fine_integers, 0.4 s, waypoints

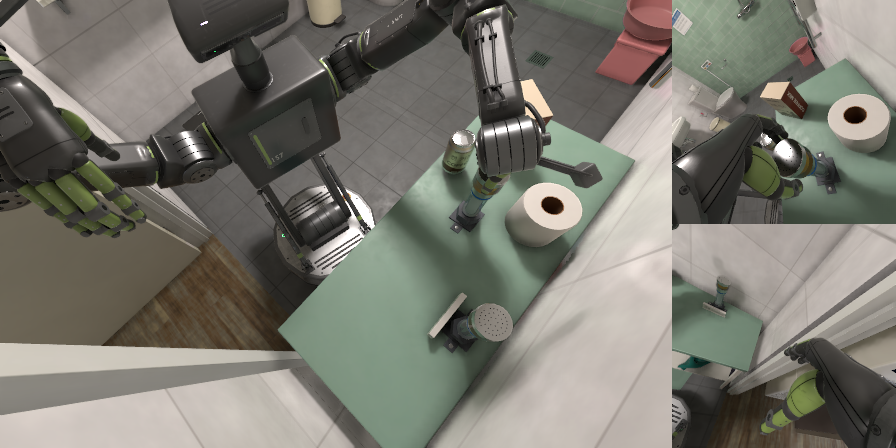R 277 -257 450, 0 0 -100, 100 0 0, 96, tips 15 -12 123, 21 106 124, 4 106 125, -13 107 122, -28 104 102. L 465 281 210, 0 0 -100, 48 -88 0, 66, tips 15 -6 124, 24 -87 125, 6 -87 125, -10 -40 66, -22 -39 60. Camera 615 -92 743, -40 10 -91, 52 84 -14
27673,-25715,45030,-22214,-22188,5,9600,1494,-1204,12306,2111,10565,12424,395,10633,12532,-1254,10668,12163,-2815,10436,10223,46501,28096,20994,30418,7713,-34,6570,1494,-649,12427,2408,-8732,12544,614,-8706,12513,-992,-4024,6608,-2155,-3919,5973

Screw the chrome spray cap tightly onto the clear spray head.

27663,-25715,45034,-22226,-22188,6,9600,1492,-1200,12307,2113,10562,12425,393,10631,12533,-1256,10666,12164,-2816,10434,10224,46478,28136,20914,30424,7690,-29,5497,1494,-1250,12427,2408,-8232,12544,614,-8206,12513,-995,-4028,6623,-2128,-3965,5898
